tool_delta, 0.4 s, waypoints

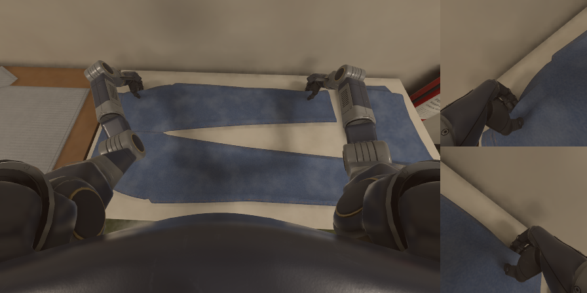R 423 623 555, 0 100 0, 5 0 100, 23, tips 15 21 124, 21 58 126, 4 60 125, -12 59 122, -28 63 109. L -387 623 567, 0 100 0, -5 0 -100, 24, tips 15 -20 125, 21 -59 126, 4 -59 125, -12 -59 122, -28 -65 109. Base. Head 0 66. Camera 1459, 0 91 41, 100 0 0

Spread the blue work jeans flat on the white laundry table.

R501497504500500500484t500509500i500491500m500492500r500491500l501492500 L500502505500500500486t500496500i500512499m500508500r500508500l501508500 B500500500
